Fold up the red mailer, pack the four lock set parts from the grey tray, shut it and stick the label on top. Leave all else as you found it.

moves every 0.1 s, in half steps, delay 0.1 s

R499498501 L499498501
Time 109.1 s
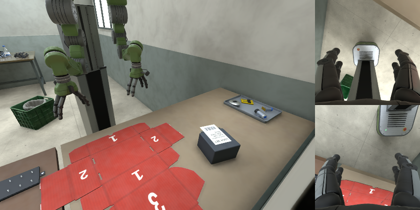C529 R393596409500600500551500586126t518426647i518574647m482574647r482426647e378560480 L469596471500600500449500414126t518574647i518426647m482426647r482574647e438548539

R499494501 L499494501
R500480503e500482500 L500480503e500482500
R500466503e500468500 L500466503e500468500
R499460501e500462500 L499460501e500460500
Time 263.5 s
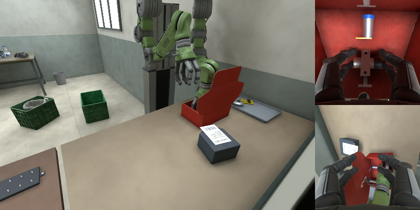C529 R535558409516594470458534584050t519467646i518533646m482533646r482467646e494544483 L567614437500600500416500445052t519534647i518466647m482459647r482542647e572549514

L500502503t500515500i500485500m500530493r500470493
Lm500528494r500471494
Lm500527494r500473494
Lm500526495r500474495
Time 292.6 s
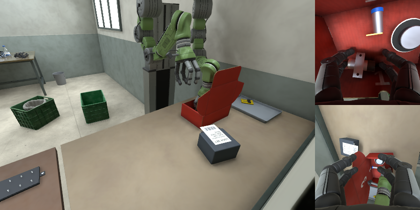C529 R535558409516594469458534584050t519467646i518533646m482533646r482467646e494544483 L573614443504600502408505461064t519544647i518463647m482441647r482537647e573551519

L496500501499502504500t500477496i500535489m500540497r500465489
L497500500497502503500t500480496i500529490m500536496r500468489
L496498499497502503500t500507501i500480504m500517499r500507500
L496498499499502504500m500519499r500509501
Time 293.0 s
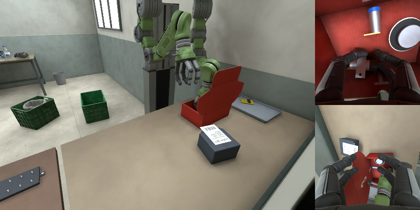C529 R535558409516594469458534584050t519467646i518533646m482533646r482467646e494544483 L572614442502600501408502462016t519524644i518492640m482449647r482532646e573552519

L496498499497500503500m500521498r500509501
L496498501494496500500i500487501m500518498r500502500
L494498500492490497500m500515498
L496496499490486496500m500513498r500494499
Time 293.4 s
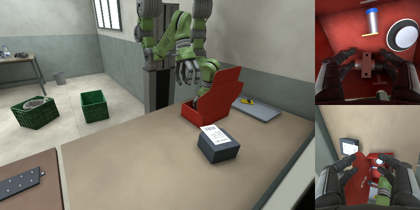C529 R535558409516594470458534584050t519467646i518533646m482533646r482467646e494544483 L571614442501600498408500460058t519538647i518463647m482461646r482546647e573552520

L494496497489486494500m500512498r500491499
L496496496489486494500r500488499
L496496496489486494500r500486499
L497496497490488496500r500484499
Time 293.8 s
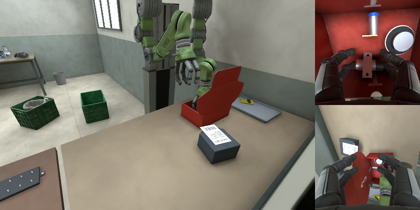C529 R535558410516594469458534584050t519467646i518533646m482533646r482467646e494544483 L570613440506599490413500450059t519538647i518462646m482463646r482548646e572553523

L499496499492490497500r500482499
L499496501496494499500m500511499r500481499
L499498501r500480499
Lr500479498
